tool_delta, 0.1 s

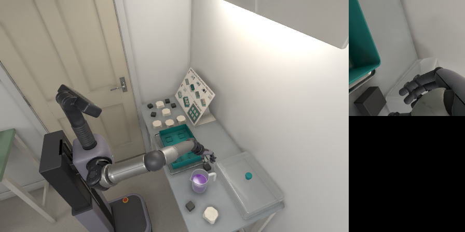R 173 1025 690, 15 94 -31, 89 0 45, 26, tips 13 19 105, 18 60 106, 3 56 104, -11 58 102. Base. Camera 1099, -2 68 73, 100 3 0

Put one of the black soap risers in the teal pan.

R500500500500500500524t500475500i496526498m501482469r502478472 B500500500
